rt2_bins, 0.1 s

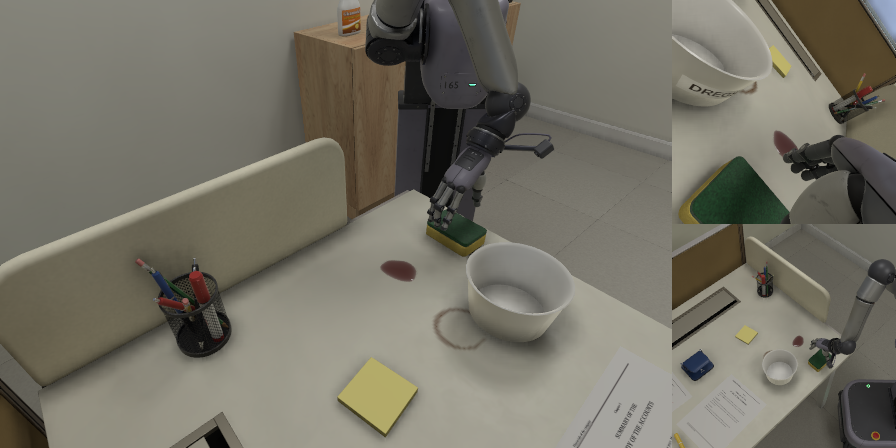R 422 -20 815, 0 -2 -100, 70 -71 1, 81, tips 12 -11 103, 18 89 104, 3 89 105, -10 90 102. Camera 1034 -151 1262, -78 -13 -61, -12 99 -5

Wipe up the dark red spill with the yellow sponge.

0 128 128 128 128 128 128 0 128 128 128 128 128 128 128 128 128 128 128 128
